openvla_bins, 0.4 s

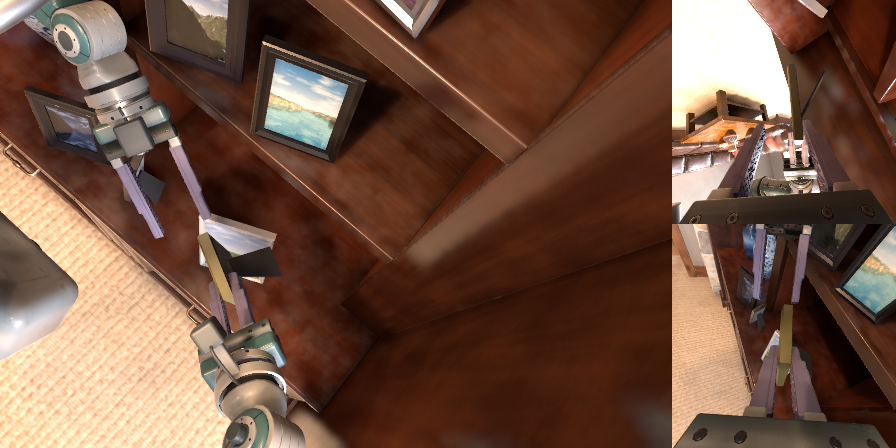R -136 78 647, -31 -53 79, 91 -40 9, 14. L -195 -7 655, 30 86 41, 93 -37 9, 50. Camera 1048, 17 -29 -94

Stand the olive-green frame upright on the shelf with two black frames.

129 127 128 128 128 128 0 147 148 129 125 129 122 159
